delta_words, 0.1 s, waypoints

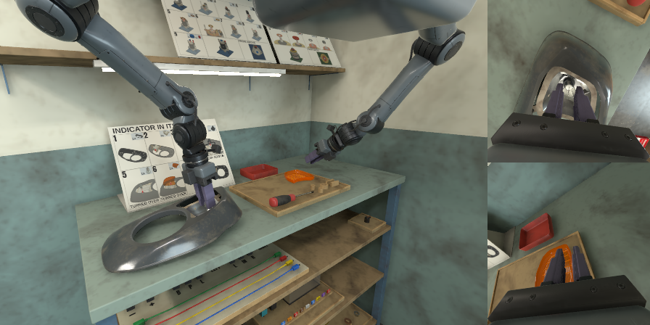R 283 282 1055, -54 61 57, 83 31 46, 18. L -113 301 676, 15 98 10, 71 -4 -70, 23. Base. Camera 1217, -1 26 96, 100 2 0

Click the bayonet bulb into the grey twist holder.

R tipaway 0 L down 1 tipaway 0 close 8 B500500500
